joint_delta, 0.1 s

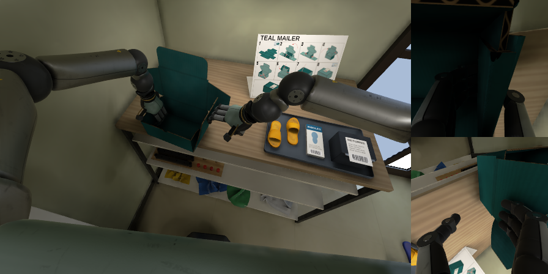R joints 77 38 -83 114 -59 -24 87, 553 -17 971, 39 43 -81, 25 80 55, 73, tips 0 -46 145, 23 48 146, 0 44 146, -23 45 146. L joints 90 34 -113 70 -65 3 17, 647 292 861, 10 3 -99, 35 93 6, 4, tips 0 13 144, 23 -10 144, 0 -9 144, -23 -8 144. Torso joints 765. Base. Head 6 54. Camera 128 8 1481, 57 6 -82, 10 -99 0

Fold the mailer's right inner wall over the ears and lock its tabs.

R528509502516481521525501t500500500i500498500m500500500r500500500 L504480489508485463523496t500481490i500509496m500509496r500508496 B500500500 E499500
